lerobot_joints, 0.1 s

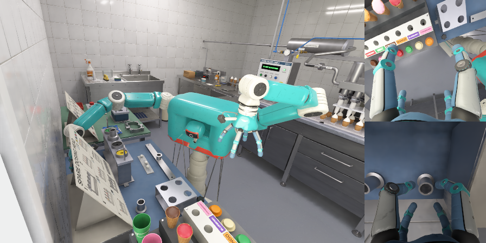R joints 88 53 -109 53 119 -67 -10, 592 -416 82, 0 0 -100, 94 34 1, 56, tips 0 -34 123, 35 0 123, 0 35 123, -35 0 123. L joints 137 81 -107 101 -53 98 -47, 391 322 417, 0 0 -100, 0 -100 0, 126, tips 0 73 123, 73 0 123, 0 -73 123, -73 0 123. Torso joints 399. Base. Camera 987 439 736, -79 -48 -39, -55 83 8
{"right_j1.pos": 88.4, "right_j2.pos": 53.4, "right_j3.pos": -109.3, "right_j4.pos": 52.9, "right_j5.pos": 118.9, "right_j6.pos": -66.8, "right_j7.pos": -10.1, "right_grip.pos": 44, "right_thumb_x.pos": 0.0, "right_thumb_y.pos": -34.5, "right_thumb_z.pos": 123.0, "right_index_x.pos": 34.8, "right_index_y.pos": 0.0, "right_index_z.pos": 123.1, "right_middle_x.pos": 0.0, "right_middle_y.pos": 34.5, "right_middle_z.pos": 123.3, "right_ring_x.pos": -34.5, "right_ring_y.pos": 0.0, "right_ring_z.pos": 122.8, "left_j1.pos": 137.4, "left_j2.pos": 81.4, "left_j3.pos": -106.9, "left_j4.pos": 101.4, "left_j5.pos": -52.5, "left_j6.pos": 98.5, "left_j7.pos": -47.4, "left_grip.pos": 100, "left_thumb_x.pos": 0.0, "left_thumb_y.pos": 72.7, "left_thumb_z.pos": 123.1, "left_index_x.pos": 72.8, "left_index_y.pos": 0.0, "left_index_z.pos": 123.1, "left_middle_x.pos": 0.0, "left_middle_y.pos": -72.8, "left_middle_z.pos": 123.1, "left_ring_x.pos": -72.8, "left_ring_y.pos": 0.0, "left_ring_z.pos": 123.1, "t1.pos": 399.3, "forward.pos": 0.0, "left.pos": 0.0, "turn_left.pos": 0.0}

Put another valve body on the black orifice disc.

{"right_j1.pos": 88.2, "right_j2.pos": 53.4, "right_j3.pos": -109.2, "right_j4.pos": 52.9, "right_j5.pos": 118.9, "right_j6.pos": -66.6, "right_j7.pos": -10.1, "right_grip.pos": 44, "right_thumb_x.pos": 0.0, "right_thumb_y.pos": -34.5, "right_thumb_z.pos": 123.0, "right_index_x.pos": 34.5, "right_index_y.pos": 0.0, "right_index_z.pos": 123.0, "right_middle_x.pos": 0.0, "right_middle_y.pos": 34.1, "right_middle_z.pos": 123.2, "right_ring_x.pos": -34.6, "right_ring_y.pos": 0.0, "right_ring_z.pos": 122.7, "left_j1.pos": 137.4, "left_j2.pos": 81.4, "left_j3.pos": -106.9, "left_j4.pos": 101.5, "left_j5.pos": -52.5, "left_j6.pos": 98.5, "left_j7.pos": -47.4, "left_grip.pos": 100, "left_thumb_x.pos": 0.0, "left_thumb_y.pos": 72.7, "left_thumb_z.pos": 123.1, "left_index_x.pos": 72.8, "left_index_y.pos": 0.0, "left_index_z.pos": 123.1, "left_middle_x.pos": 0.0, "left_middle_y.pos": -72.8, "left_middle_z.pos": 123.1, "left_ring_x.pos": -72.8, "left_ring_y.pos": 0.0, "left_ring_z.pos": 123.1, "t1.pos": 399.3, "forward.pos": -0.2, "left.pos": 0.0, "turn_left.pos": 0.0}
